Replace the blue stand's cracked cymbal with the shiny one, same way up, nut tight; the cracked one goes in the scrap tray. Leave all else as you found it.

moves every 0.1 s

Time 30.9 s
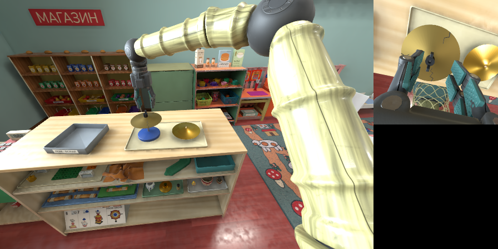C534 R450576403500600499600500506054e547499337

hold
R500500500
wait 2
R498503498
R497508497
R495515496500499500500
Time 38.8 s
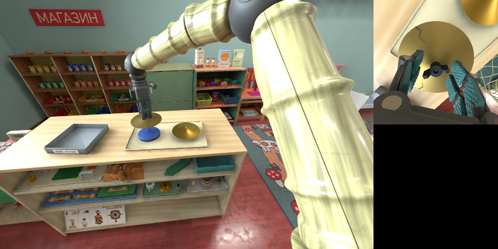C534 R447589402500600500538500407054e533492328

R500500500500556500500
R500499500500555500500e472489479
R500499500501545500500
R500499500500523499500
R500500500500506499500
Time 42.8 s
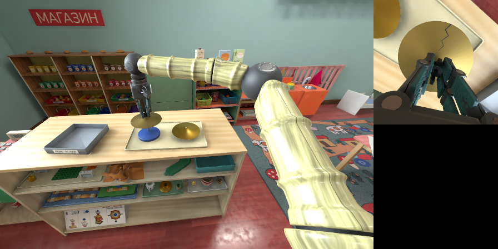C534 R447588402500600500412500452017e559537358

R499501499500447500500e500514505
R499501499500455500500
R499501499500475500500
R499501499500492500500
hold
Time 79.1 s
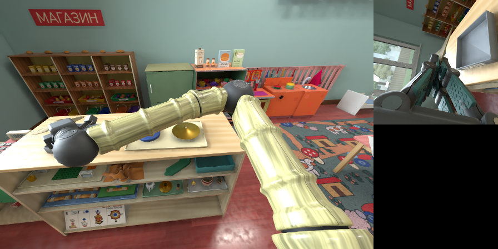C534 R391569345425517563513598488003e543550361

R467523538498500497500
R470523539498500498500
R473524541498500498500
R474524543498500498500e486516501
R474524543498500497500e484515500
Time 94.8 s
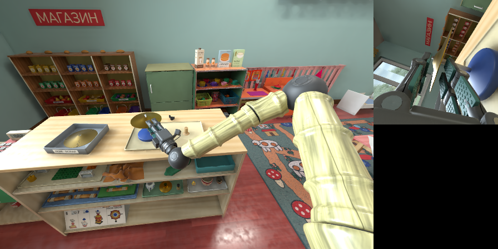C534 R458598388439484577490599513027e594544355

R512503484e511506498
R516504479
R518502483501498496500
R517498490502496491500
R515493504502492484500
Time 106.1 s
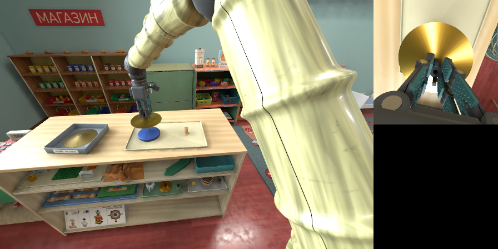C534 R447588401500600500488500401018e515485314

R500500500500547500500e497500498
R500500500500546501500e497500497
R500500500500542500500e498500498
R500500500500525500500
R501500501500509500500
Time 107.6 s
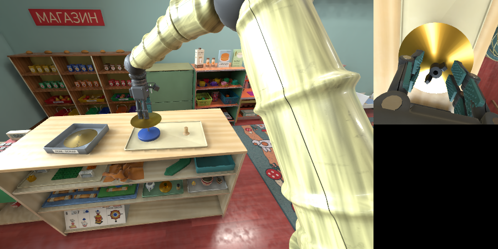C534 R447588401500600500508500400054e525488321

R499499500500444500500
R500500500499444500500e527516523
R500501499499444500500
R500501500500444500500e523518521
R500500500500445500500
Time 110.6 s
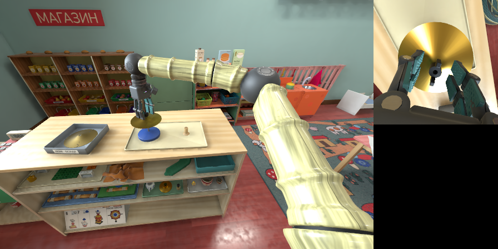C534 R447588402500600500447500415054e559539359

hold
R499500500500501500460
R499499500500504500460
R500499500500512500460e500500500
R500500500500523500472
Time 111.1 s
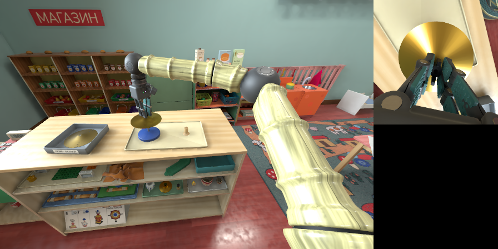C534 R447588402500600500436500423017e559539359

R500500500500536500500e499492497
R500500500500547500500
R500500500500552500500e498487495
R500500500500553500500
R500500500500553500500e498487495
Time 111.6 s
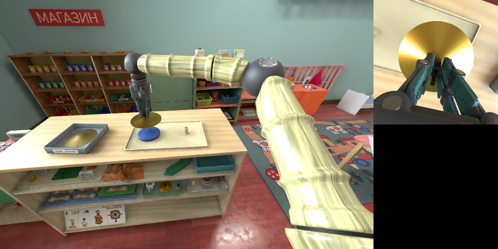C534 R447588402500600500400500502017e558532356

R500500500500553500500
R500500500500553500500e497486494
R500500500500554500500
R500500500500553500500e496485493
R500500500500553500500
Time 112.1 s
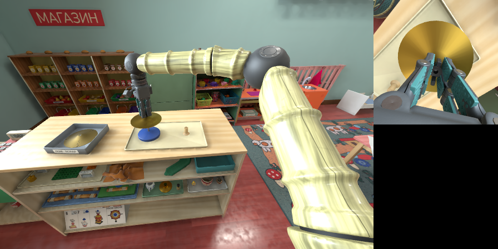C534 R447588402500600500447500585017e556524353

R500500500500553500500e495484492
R500500500500553500500
R500500500500554500500e493483491
R500500500500555500500
R500500500500555500500e491481489
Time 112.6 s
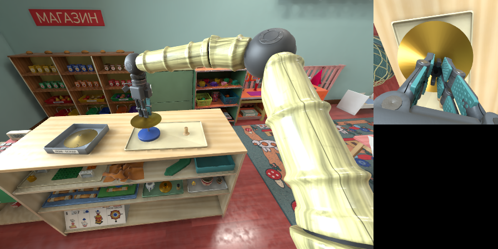C534 R447588402500600500534500594017e553515348

R500500500500556500500
R501500500500556500500e489481487
R500500500500555500500
R501500500500555500500e486481485
R500500500500556500500
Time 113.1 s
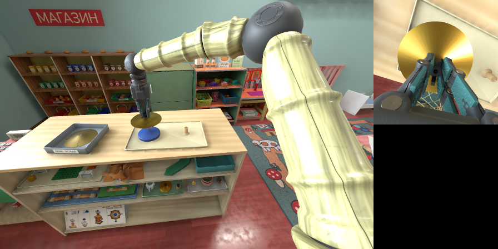C534 R447588402500600500598500518017e547504340

R500500500500556500500e483481484
R501500500500556500500
R501500500500556500500e481481482
R501500500500555500500
R501500500500556500500e477483480
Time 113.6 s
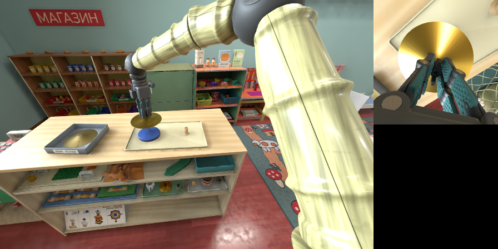C534 R447588402499600500557500418017e537494331

R501500500500556500500
R501500500500556500500e473486478
R501500500500555499500
R501500500500555499500e470490478
R501500500500556499500
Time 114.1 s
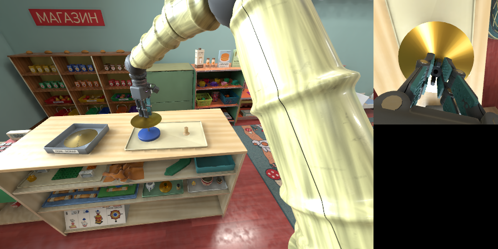C534 R447588402499600500467500406017e522487319

R501499500500545499500e474494482
R501499500500523499500
hold
hold
R501499500500499499537
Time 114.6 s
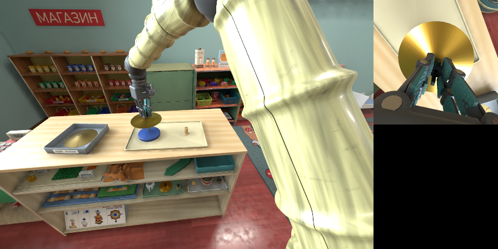C534 R447588401500600500432500427017e516485314

R501499500500494499500
R501499500500476499500
R500500500500457500500e525506518
R499501500500447500500
R500501500500444500500e531511523
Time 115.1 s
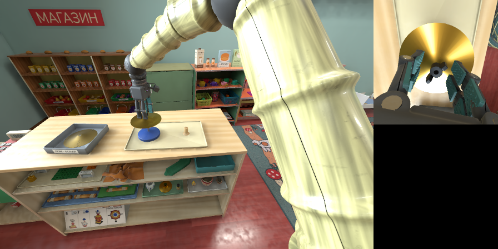C534 R447588402500600500490500401054e524487320

R499500499500444500500
R500500500500444500500e528515523
R500500500499445500500
R500500500499445500500e524518522
R500500500500444500500
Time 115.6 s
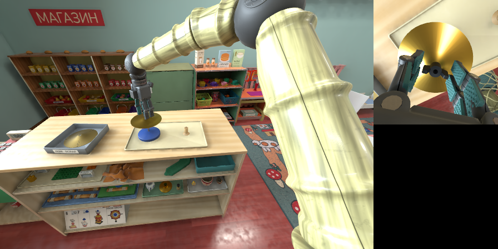C534 R447588402500600500581500442054e538495332

R500500500500444500500e521519519
R500500499500445500500
R499500500500445500500e518521518
R499500499500444500500
R500501500500444500500e514521516
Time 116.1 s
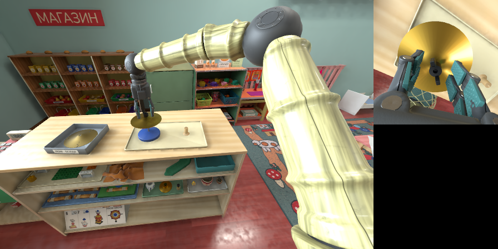C534 R447588402500600500591500541054e548506342

R500500500500444500500
R500500500500444500500e511521514
R500500499500445500500e510521513
R500501500500445500500e509521512
R500500500500445500500e507519511
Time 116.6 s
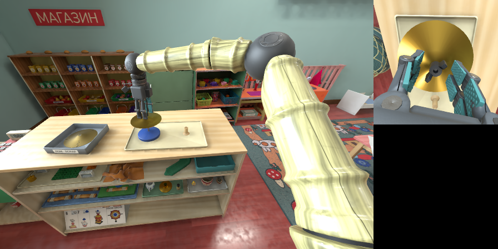C534 R447588402500600500511500599054e554517349

R499500499500446500500e506518510
R499500500500447500500e505518510
R500500500500447500500
R500500500500447500500e504517508
R500500499501447500500
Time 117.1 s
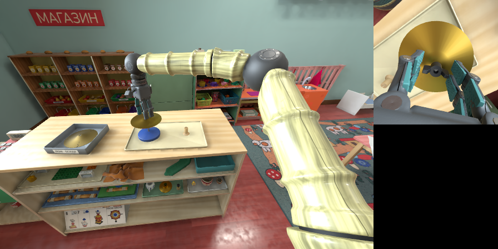C534 R447588402500600500422500562054e557526354

R500500500501447500500e504516507
R500499499500447500500
R499500500500447500500e502516507
R499500500500447500500
R500501500500447500500e501515506
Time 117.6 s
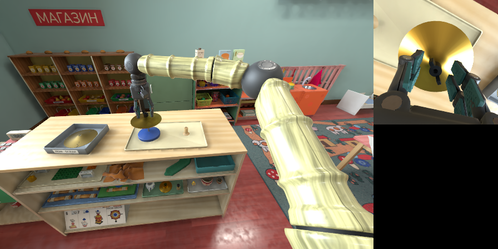C534 R447588402500600500405500469054e558534357

R500500500500447500500
R500500500500457500500e501512504
R500499499500478500500
hold
hold
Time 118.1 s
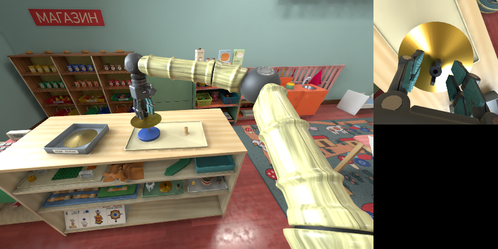C534 R447588402500600500432500427054e559539359

R500500500500501500460
R500500500500505500460
R500500500500521500460
R499499500500539500467e498490497
R500500500500549499500e498490496
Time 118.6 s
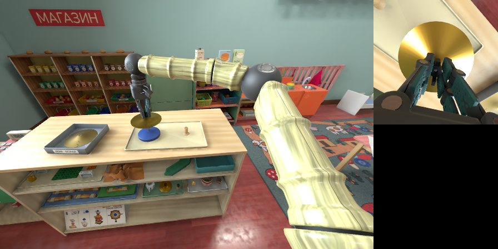C534 R447588402500600500409500460017e559536358

R500500500500552500500
R500500500500554500500e498485494
R500500500500553499500e496487495
R500500500500553499500
R500500500500553500500e496484493
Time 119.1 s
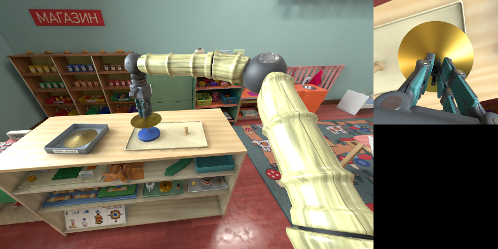C534 R447588402500600500416500555017e558529355

R500500500500553500500e496485493
R500500500500554499500e495485493
R500500500500554499500
R500500500500553500500e494482491
R500500500500553500500
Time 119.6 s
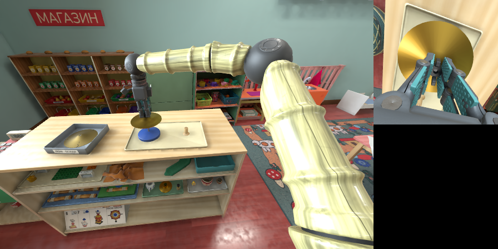C534 R447588402500600500501500600017e555520351

R500500500500555500500e492483490
R500500500500556500500
R500500500500556500500e491481488
R500500500500556500500
R500500500500555500500e488481487
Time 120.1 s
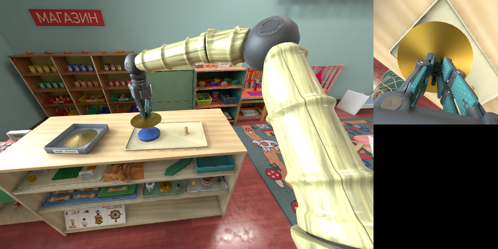C534 R447588402500600500587500550017e550509344

R500500500500555500500
R500500500500556500500e486480485
R500500500500556500500
R500500500500556500500e483481483
R500500500500556500500
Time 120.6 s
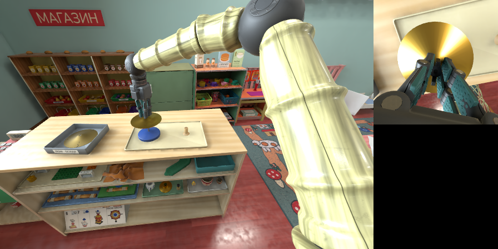C534 R447588402499600500586500450017e542499336

R500500500500556500500e479482480
R500500500500556499500
R500500500500556499500e475484479
R500500500500555499500
R500500500500555499500e472486478
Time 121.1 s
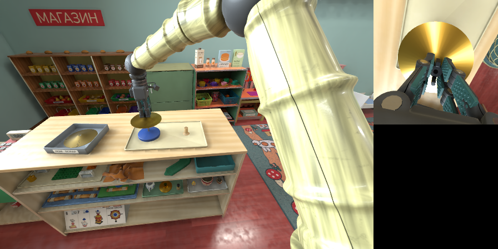C534 R447588402499600500500500400017e530490325

R500500500500556499500
R500500500500556499500e469490477
R500500500501544499500
R501500500501521499500
hold
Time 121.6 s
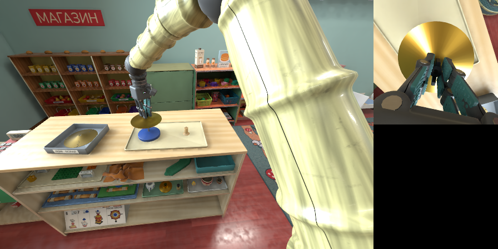C534 R447589402499600500434500425017e517486316

hold
R501500501500499499537
R500500500500494499500
R500500500501476500500e514503510
R500500500501457500500
